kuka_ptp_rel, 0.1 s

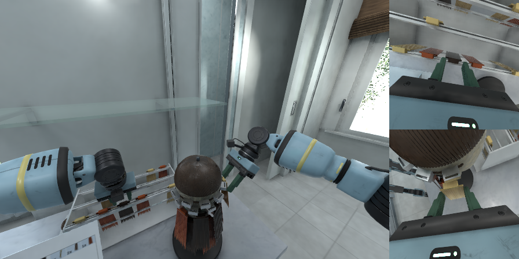R joints 117 36 -83 71 122 -83 -71, 590 -153 240, -16 58 -80, 96 26 0, 46. L joints 126 40 -102 97 75 -79 -97, 600 237 183, 31 14 -94, 40 -91 0, 39. Torso joints 391. Base. Camera 213 -7 596, 94 -7 -34, -7 -100 0

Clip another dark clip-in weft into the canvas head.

R: PTP_REL {A1 -0.05, A2 -0.15, A3 0.02, A4 0.17, A5 -0.08, A6 0.18, A7 0.26}
R: GRIP(33.5)
L: PTP_REL {A1 -0.26, A2 -0.01, A3 -0.07, A4 -0.17, A5 -0.20, A6 0.23, A7 -0.06}
